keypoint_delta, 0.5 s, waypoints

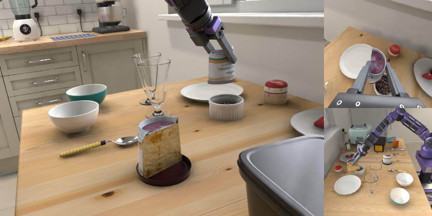R 158 150 776, 49 73 47, 69 -1 -72, 42. Camera 293, -2 34 94, 100 7 0

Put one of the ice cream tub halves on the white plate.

R539551567450498515464498553
